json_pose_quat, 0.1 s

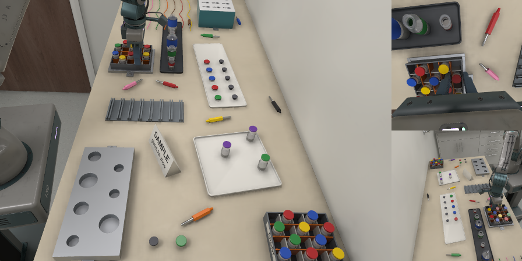R 433 369 45, 0 0 -100, -17 -98 0, 30. Camera 403 -495 587, 20 66 -72, 97 -22 7
{"arm": {"position": [0.433, 0.369, 0.045], "rotation": [0.002, -0.996, 0.088, 0.003], "gripper": 0.030}}

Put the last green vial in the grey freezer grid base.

{"arm": {"position": [0.433, 0.369, 0.052]}}
